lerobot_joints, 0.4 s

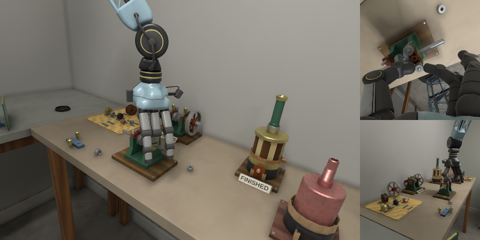R joints -17 35 -44 125 43 36 72, 550 -175 968, 1 0 -100, -66 -75 0, 16, tips 0 -23 157, 30 95 175, 0 17 161, -30 97 176. Torso joints 568. Base. Camera 68 -464 1253, 87 35 -36, 40 -91 9
{"j1.pos": -17.1, "j2.pos": 35.1, "j3.pos": -44.4, "j4.pos": 125.1, "j5.pos": 43.5, "j6.pos": 36.0, "j7.pos": 72.2, "grip.pos": 11, "thumb_x.pos": 0.0, "thumb_y.pos": -22.5, "thumb_z.pos": 156.9, "index_x.pos": 30.3, "index_y.pos": 95.3, "index_z.pos": 175.1, "middle_x.pos": 0.0, "middle_y.pos": 17.3, "middle_z.pos": 160.8, "ring_x.pos": -30.3, "ring_y.pos": 96.9, "ring_z.pos": 175.9, "t1.pos": 567.9, "forward.pos": 0.0, "left.pos": 0.0, "turn_left.pos": 0.0}

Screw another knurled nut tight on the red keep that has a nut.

{"j1.pos": -11.5, "j2.pos": 31.8, "j3.pos": -37.4, "j4.pos": 125.1, "j5.pos": 35.6, "j6.pos": 33.7, "j7.pos": 48.3, "grip.pos": 18, "thumb_x.pos": 0.0, "thumb_y.pos": -26.2, "thumb_z.pos": 157.9, "index_x.pos": 30.3, "index_y.pos": 119.7, "index_z.pos": 161.0, "middle_x.pos": 0.0, "middle_y.pos": 21.7, "middle_z.pos": 159.7, "ring_x.pos": -30.3, "ring_y.pos": 119.2, "ring_z.pos": 161.2, "t1.pos": 567.8, "forward.pos": 0.1, "left.pos": 0.0, "turn_left.pos": 0.0}
